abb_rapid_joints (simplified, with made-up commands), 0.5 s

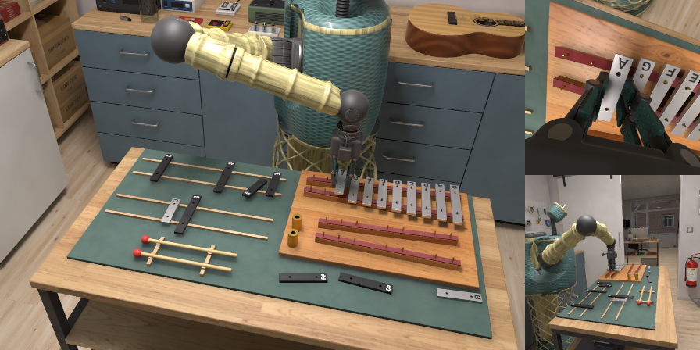R joints 122 33 67 126 110 72 97, 540 -29 89, -1 -1 -100, 22 98 -1, 23. Torso joints 506. Base. Camera 1680 -252 977, -79 0 -61, -1 100 1
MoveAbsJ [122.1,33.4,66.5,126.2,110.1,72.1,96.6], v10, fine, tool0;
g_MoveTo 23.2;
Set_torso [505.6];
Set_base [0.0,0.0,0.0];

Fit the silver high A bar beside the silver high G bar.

MoveAbsJ [121.5,32.9,65.3,127.0,108.0,71.0,97.8], v40, fine, tool0;
g_MoveTo 14.4;
Set_base [0.1,0.0,0.0];
